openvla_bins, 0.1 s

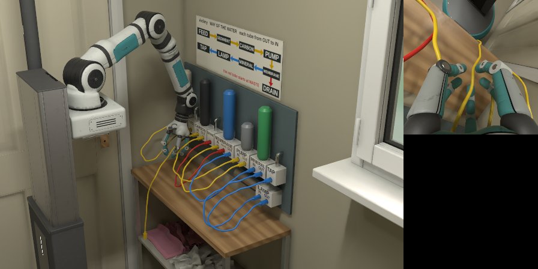R -132 81 2482, -27 94 20, -27 -27 92, 38, tips 0 -27 147, 26 -8 147, 16 22 147, -16 22 147, -26 -8 147. Base. Camera 1956, -1 -93 -38

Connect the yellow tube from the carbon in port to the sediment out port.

128 128 128 128 128 128 62 128 128 128 128 128 128 128 128 128 128 128 128 128 128 128 128 128 128
